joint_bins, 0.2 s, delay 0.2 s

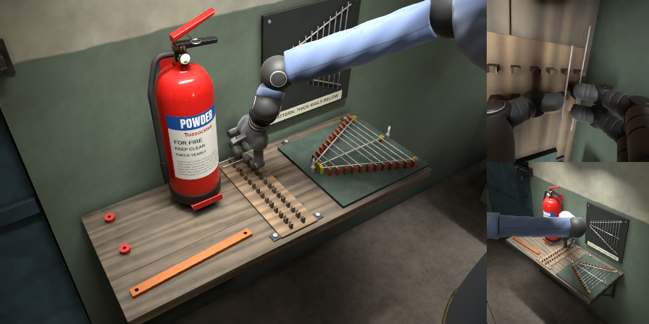R joints 69 75 -92 97 -51 -28 136, 738 -681 48, 37 -22 -90, 77 -46 43, 9, tips 0 -16 158, 15 16 160, -15 15 160. Torso joints 726. Base. Camera 289 333 925, 31 -71 -63, -92 -39 -2

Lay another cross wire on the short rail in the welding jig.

128 127 128 128 127 126 130 16 128 128 128 128 128 128 128 128 128 128 128 128 128
